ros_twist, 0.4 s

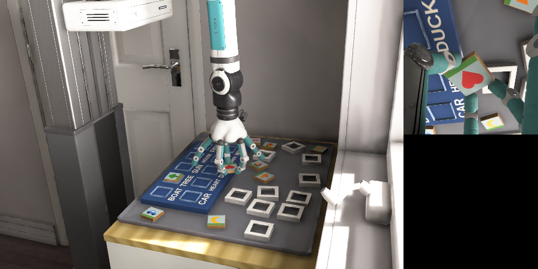R 451 -99 77, 0 0 -100, 44 -90 0, 47, tips 0 -31 146, 101 -33 139, 18 26 146, -18 26 146, -99 -32 140. Camera 790 -1118 612, -35 86 -37, 93 36 -6

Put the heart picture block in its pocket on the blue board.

twist: {linear: {x: -0.062, y: -0.021, z: 0.000}, angular: {x: 0.00, y: -0.03, z: -1.54}}
gripper: {position: 0.032}
thumb: {thumb_x: 0.000, thumb_y: 0.000, thumb_z: 0.000}
index: {index_x: 0.000, index_y: 0.000, index_z: 0.000}
middle: {middle_x: 0.000, middle_y: 0.000, middle_z: 0.000}
ring: {ring_x: 0.000, ring_y: 0.000, ring_z: 0.000}
little: {little_x: 0.000, little_y: 0.000, little_z: 0.000}
